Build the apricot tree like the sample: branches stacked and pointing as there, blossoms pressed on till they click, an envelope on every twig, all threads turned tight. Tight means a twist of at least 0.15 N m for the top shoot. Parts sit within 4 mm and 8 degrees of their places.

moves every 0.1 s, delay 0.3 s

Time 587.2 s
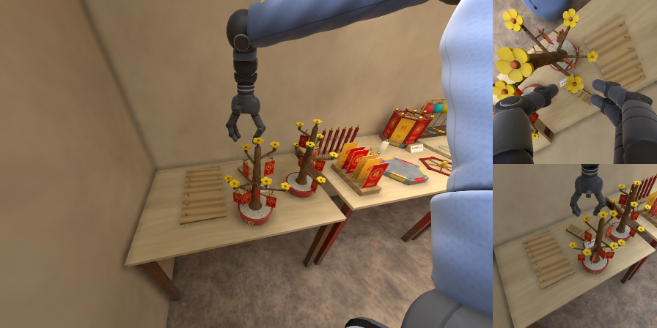C537 R498584400499600501409499542059t500459677i515540678m485540678e592474347 E488537

hold
R501499499
hold
hold
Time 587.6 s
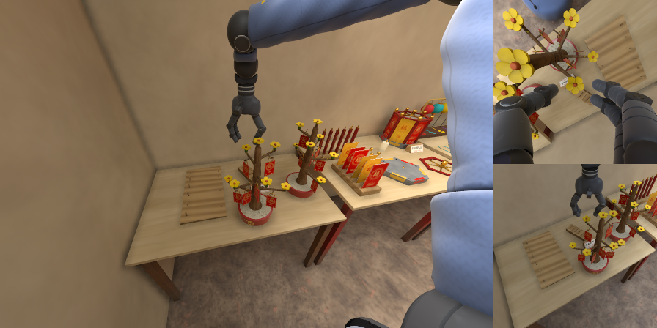C537 R498584400500600501409500542059t500459677i515540678m485540678e592474347 E488537

R499498499
hold
hold
R499508499t500508500i500491500m500491500e499504504
R499517499t500512500i500488500m500488500e499508507
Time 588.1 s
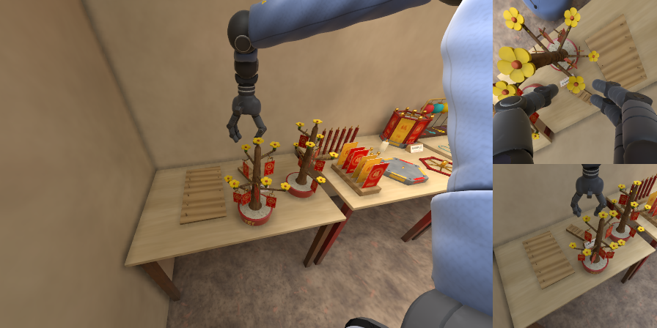C537 R498584400500600501409500542059t500459677i515540678m485540678e592474347 E488537

R499520499t500512500i500488500m500488500
R499517498t500512500i500488500m500488500
R499510498t500502499i500498499m500498499
Rt500504499i500496499m500497499
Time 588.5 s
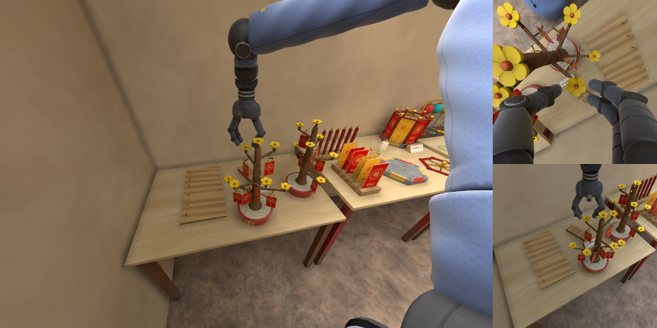C537 R498590400500600501409500542038t500469677i515530678m485530678e592477349 E488537

Rt500507497i500495498m500495498
hold
Ri500494499m500494499
hold
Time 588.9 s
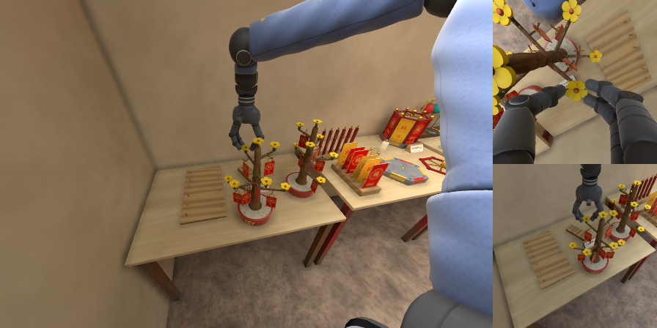C537 R498593400500600501409499542030t500474676i515526678m485526678e592478350 E488537

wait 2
R499499498500499500500
R498499498
R498499498500498499500
hold
R498499498500498500500
R499500498500499500500
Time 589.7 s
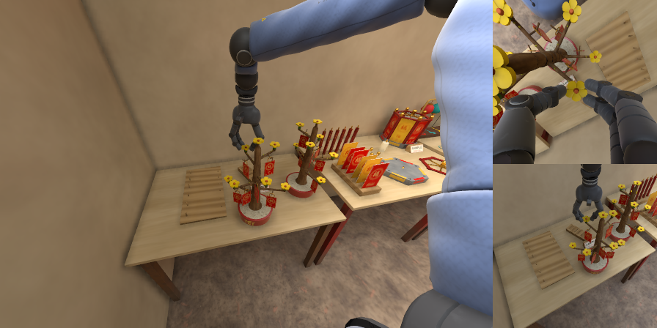C537 R498593400500600501409499541030t500474676i515526678m485526678e592478350 E488537

hold
hold
R499499498t500505499i500496499m500496499
R499498498t500502500i500499500m500499500
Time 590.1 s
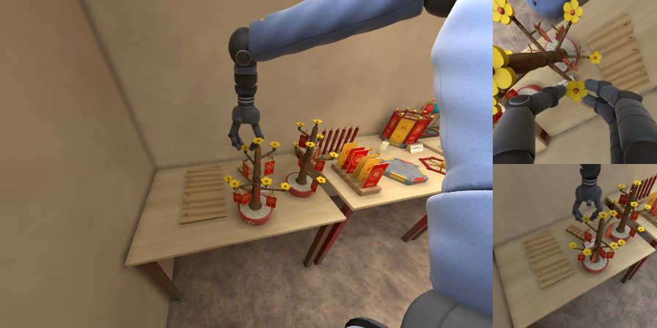C537 R498593400500600501408499540030t500473676i515526678m485526678e592478350 E488537

Rt500499500i500501500m500501500
Rt500498500i500502500m500502500
Rt500497500i500503500m500503500
Rt500497500i500503500m500503500
hold
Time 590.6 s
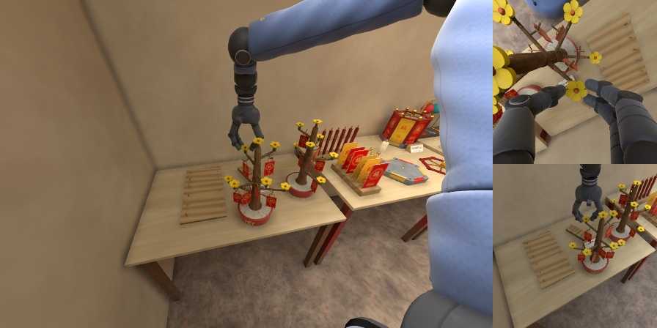C537 R498593400500600501408500539033t500472676i515527678m485527678e592478350 E488537

Rt500498500i500502500m500502500
Ri500502500
R498498498t500499500
Rt500499500m500501500
hold
R499499499
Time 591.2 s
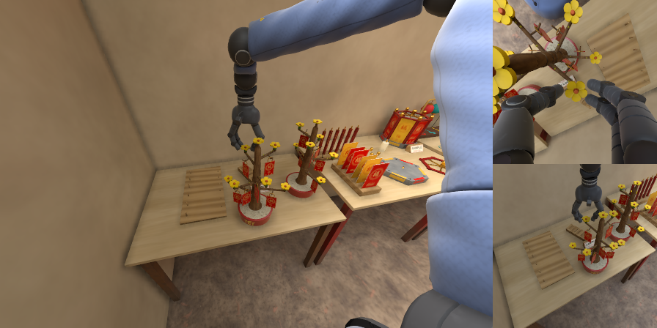C537 R498593400500600501408500539041t500468676i515531678m485531678e592478350 E488537

hold
R499492499500497500500
R499480499500493500500e499490493
R500474498500486500500e498485489
R501475497500478500500e498485488
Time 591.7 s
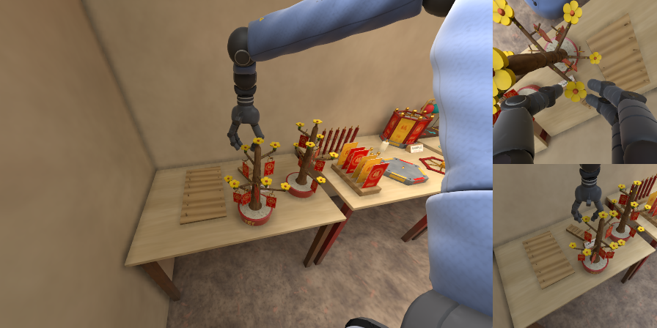C537 R497592400500600501407500538042t500467676i515531678m485531678e591477349 E488537

R501480497500471499500e497487490
R501483498500466499500e497487490
R501484498500462500500e497486489
R501484498500462500500e497486488
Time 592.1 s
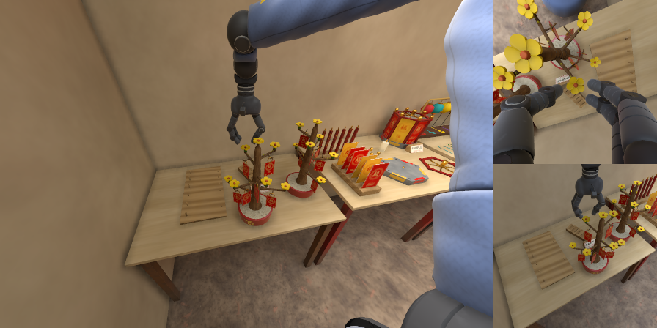C537 R498582399500600501400500509042t500467676i515531678m485531678e591470344 E488537

R502484497500461500500e496486488
R501485497500461499500e495486489
R501485497500462499500e501496496
R501485497500462500500e504501499
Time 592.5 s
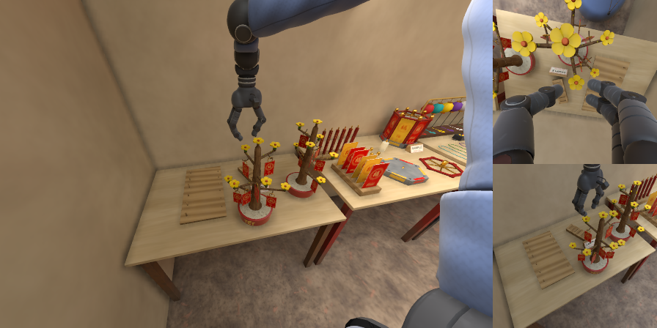C537 R499576399500600501411500454042t500467676i515532678m485532678e589464339 E488537

R503486498500462500500
R503486497500461500500
R502487494500462499500
R502489492500462499500e505500498
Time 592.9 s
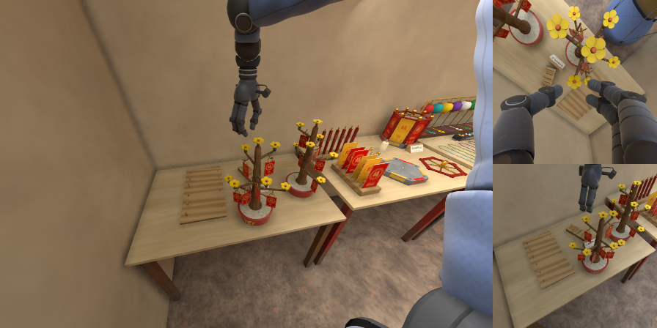C537 R500571398500600500443500418042t500467676i515532678m485532678e590462337 E488537

R504492490500461500500
R507496489500462500500
R507496487500461500500
R506497486500461500500e512503499
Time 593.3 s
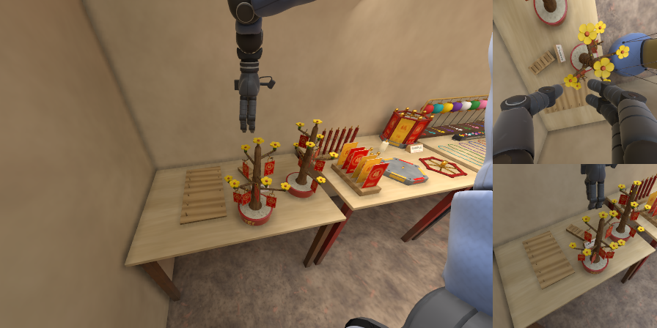C537 R502566396500600500503500400042t500467676i515532678m485532678e592459333 E488537

R506497487500462500500e513504499
R507498488500462500500
R506499486500461499500e508498494
R504499486500462499500e512507502
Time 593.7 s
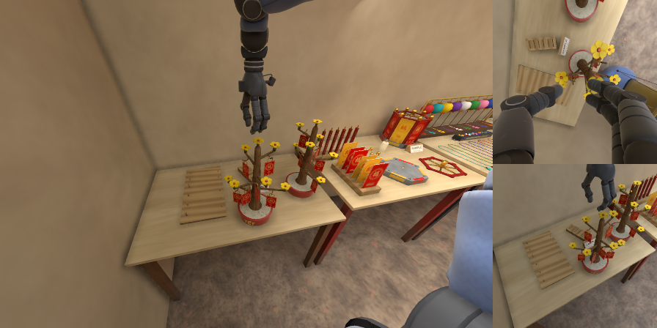C537 R505566391500600501556501417042t500467676i515532678m485532678e596458330 E488537

R503502487500462500500
R503505489500462500500
R502506488500462500500
R501507487500462500500e509508504
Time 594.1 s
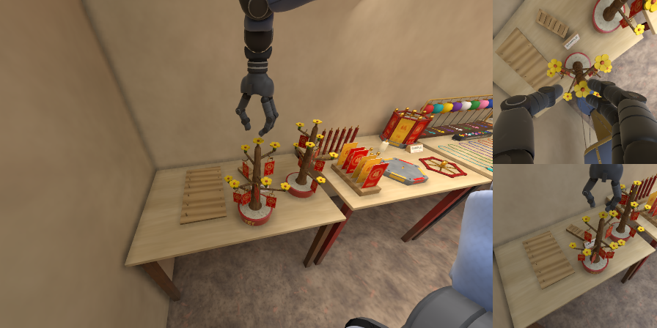C537 R507566386500600501592500461042t500467676i515532678m485532678e601459328 E488537

R501506490500470500500e510512508
R501503495500485500500e506508506
Re501503503
hold
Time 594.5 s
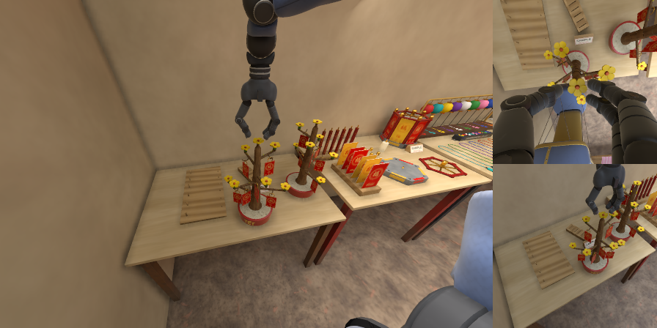C537 R508570381500600501599500512042t500467676i515532678m485532678e604460329 E488537

hold
R499507499
R500517499
R500523500
